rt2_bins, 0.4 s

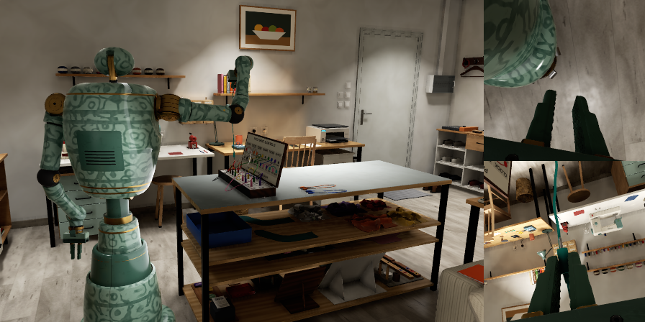R 499 -511 1393, 81 27 -53, -31 95 0, 10. L 106 260 554, -19 0 -98, -1 100 0, 20. Base. Camera -1642 -575 1404, 98 1 -20, 1 -100 1

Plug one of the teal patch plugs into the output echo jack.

0 128 128 128 128 128 128 255 128 128 128 128 128 128 209 90 84 148
